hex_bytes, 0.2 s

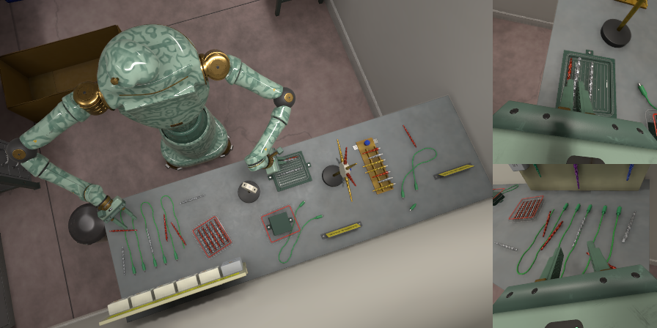R -515 1378 2, 61 54 -57, -69 0 -73, 46. L 180 1382 285, 65 75 15, 24 -1 -97, 7. Base. Camera 1463, 1 98 19, 100 -1 0

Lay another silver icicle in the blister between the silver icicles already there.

83598285468E7CE8F594080582480A85A7FE7A4F05800800800
